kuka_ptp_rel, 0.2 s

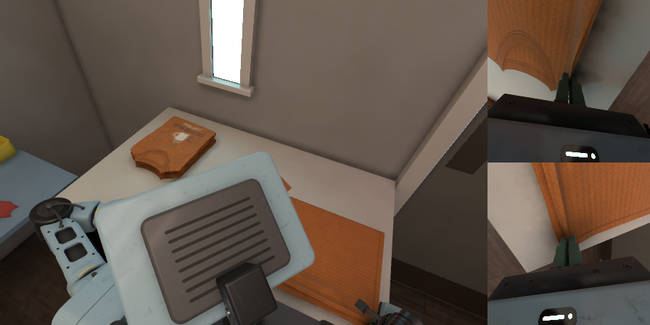R joints 135 84 -115 144 -118 72 -26, 388 -331 29, 34 0 -94, 94 0 34, 4. L joints 108 77 -86 144 63 -79 -21, 393 292 32, 32 -2 -95, -95 1 -32, 4. Torso joints 322. Base. Camera 14 -27 887, 67 26 -70, 41 -91 5

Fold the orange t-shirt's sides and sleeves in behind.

R: PTP_REL {A1 -0.02, A2 -0.07, A3 0.02, A4 -0.03, A5 0.14, A6 -0.05, A7 0.00}
R: GRIP(18.8)
L: PTP_REL {A1 0.07, A2 0.04, A3 0.14, A4 -0.03, A5 0.30, A6 -0.02, A7 -0.14}
L: GRIP(19.1)
